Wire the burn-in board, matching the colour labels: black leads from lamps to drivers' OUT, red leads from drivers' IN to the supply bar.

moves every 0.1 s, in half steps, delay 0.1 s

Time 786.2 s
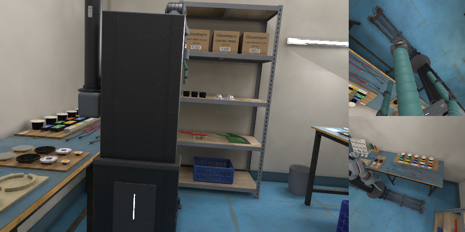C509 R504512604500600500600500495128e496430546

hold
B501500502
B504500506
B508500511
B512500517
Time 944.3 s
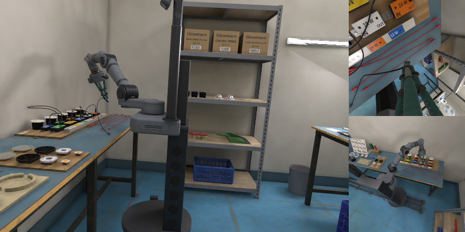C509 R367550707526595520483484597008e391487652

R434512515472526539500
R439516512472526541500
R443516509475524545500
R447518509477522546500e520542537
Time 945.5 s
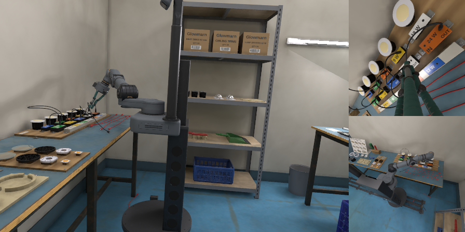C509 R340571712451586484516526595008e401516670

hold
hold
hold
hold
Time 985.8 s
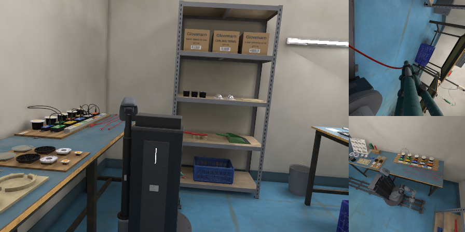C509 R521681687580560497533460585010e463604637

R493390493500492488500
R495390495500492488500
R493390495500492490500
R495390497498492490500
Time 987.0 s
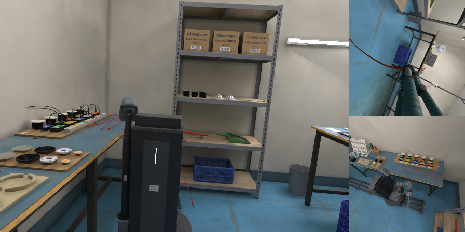C509 R519609682588546514509456589010e458604622

R498424500501494494500
R498444502501496494500
R498462502501496496500
R498480502
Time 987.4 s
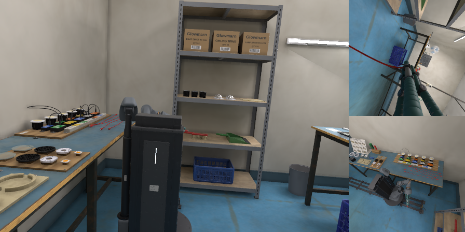C509 R519594681589543518504455589010e457604627

hold
hold
hold
hold
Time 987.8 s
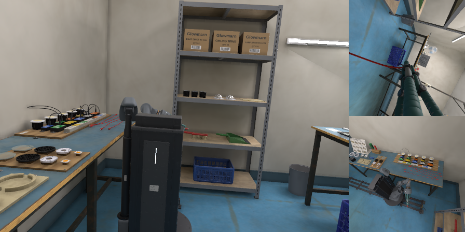C509 R519593682589542518503455589010e457604628

hold
hold
hold
hold
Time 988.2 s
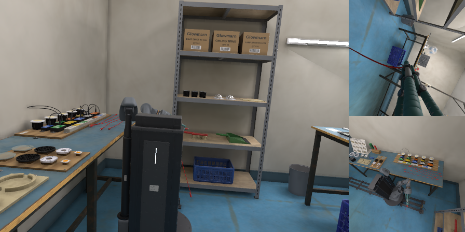C509 R519593682589542518503455589010e457604628

hold
hold
hold
hold
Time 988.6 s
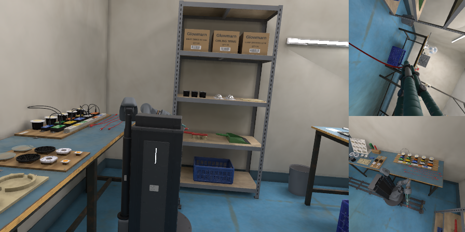C509 R519593682589542518503455589010e457604628

R500496500
R500492500e498492500
R500486500e500482498
R500478500e500476498
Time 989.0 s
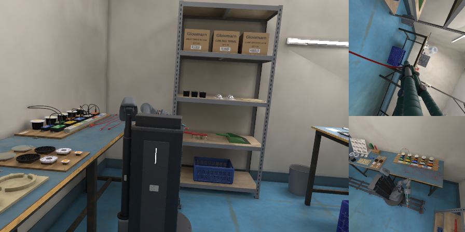C509 R519591682589542518503455589010e456602628

R500472500e500472500
R498466500e500464500
R500460500e500460500
R500456500e501458504
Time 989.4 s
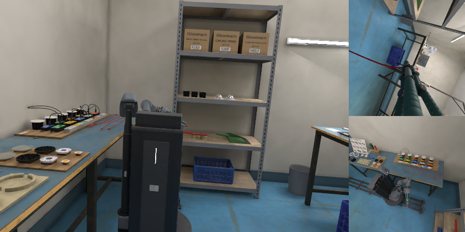C509 R519584682589542518503455589010e456595628

R500450500e500460510
R500450500e498460512
R500458500e499460504
R500458500e500460500
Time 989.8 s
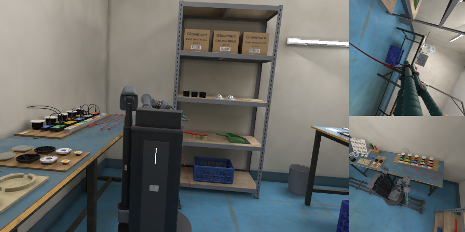C509 R519574682589543518503455589010e456586630

R500458500e500460500
R500460500e500460500
R500462500e499460496
R500460500e500460498
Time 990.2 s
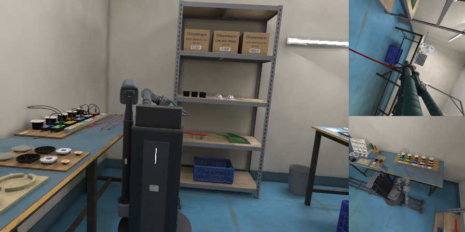C509 R519565682589542518503455589010e456577630

R500462500e502460498
R500460500e500460502
R500460500e500460500
R500462500e500460498
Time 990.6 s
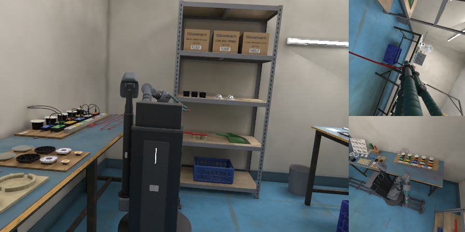C509 R519556682589542518503455589010e456568630

R500462500e500460498
R500460500e500460498
R500458500e500460502
R500458500e500460502
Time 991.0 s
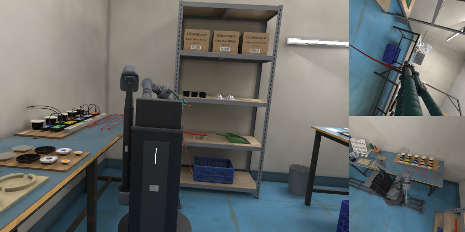C509 R519547682589542518503455589010e456560630

R500460500e500460500
R500462500e500460498
R500462500e500460498
R500462500e500460500
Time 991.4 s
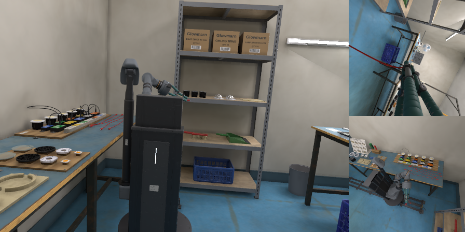C509 R519538682589542518503455589010e456551630

R500460500e500460500
R500460500e500460498
R500460500e500460502
R500460500e500460502
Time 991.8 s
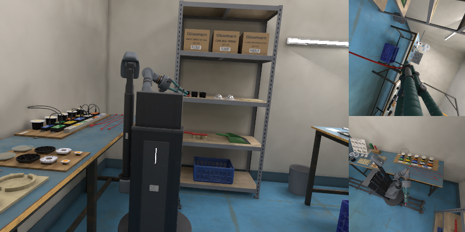C509 R519530682589542518503455589010e456542630

R500462500e500460498
R500462500e500460498
R500460500e500460502
R500462500e500460500
